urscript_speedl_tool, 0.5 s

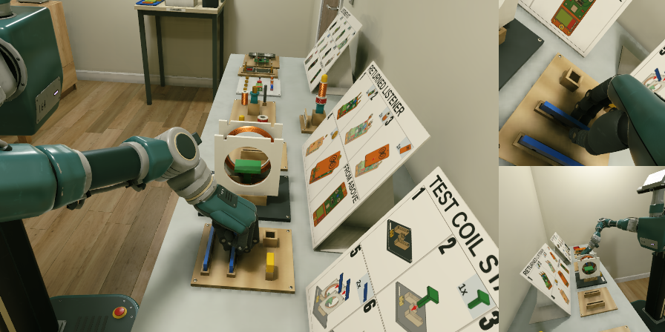R -7 496 525, 0 100 1, 100 0 -5, 7, tips 15 36 125, 24 58 126, 6 57 127, -10 40 66, -22 39 60. Base. Camera 526, 2 52 85, 100 -4 0

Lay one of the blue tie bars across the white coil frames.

speedl(in_tool([-0.001, 0.001, 0.000, 0.00, 0.00, 0.00]), a=5)
rq_move(255)
set_thumb([0.003, 0.027, -0.012])
set_index([-0.004, -0.014, -0.006])
set_middle([-0.002, -0.013, -0.008])
set_ring([0.000, 0.000, -0.005])
set_little([0.002, 0.002, -0.004])
set_base([0.000, 0.000, 0.000])
